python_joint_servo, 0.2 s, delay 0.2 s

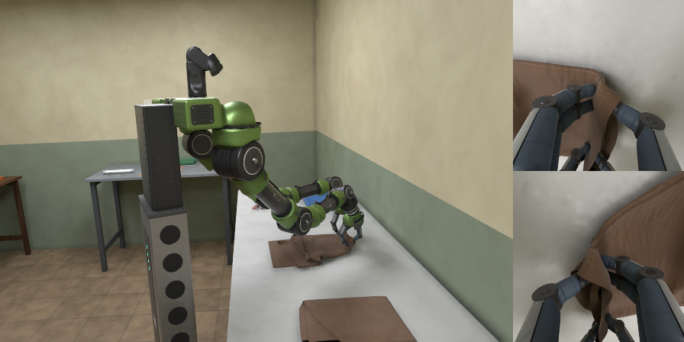R joints -25 40 59 -19 -73 -131, 682 46 32, -11 15 -98, -92 35 16, 0, tips 0 -7 140, 12 10 144, -12 10 144. L joints -2 41 56 15 -69 162, 728 165 32, -18 -5 -98, 92 -35 -16, 1, tips 0 8 141, 12 -11 144, -12 -10 144. Torso joints 573. Base. Camera -292 -1233 709, 38 90 -21, 92 -40 -4
right.servo_j([-0.431, 0.694, 1.027, -0.332, -1.277, -2.278])
right.gripper.move(0.000)
right.move_thumb(0.000, -0.007, 0.140)
right.move_index(0.012, 0.010, 0.144)
right.move_middle(-0.012, 0.010, 0.144)
left.servo_j([-0.035, 0.721, 0.979, 0.263, -1.211, 2.830])
left.gripper.move(0.001)
left.move_thumb(0.000, 0.008, 0.141)
left.move_index(0.012, -0.011, 0.144)
left.move_middle(-0.012, -0.010, 0.144)
torso.move(0.573)
base.move(0.000, 0.000, 0.000)

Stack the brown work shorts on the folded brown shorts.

right.servo_j([-0.454, 0.659, 1.212, -0.381, -1.370, -2.301])
right.move_thumb(0.000, 0.010, 0.131)
right.move_index(0.012, -0.006, 0.137)
right.move_middle(-0.012, -0.006, 0.137)
left.servo_j([-0.022, 0.668, 1.199, 0.285, -1.305, 2.850])
left.gripper.move(0.000)
left.move_thumb(0.000, -0.011, 0.131)
left.move_index(0.012, 0.005, 0.137)
left.move_middle(-0.012, 0.006, 0.137)
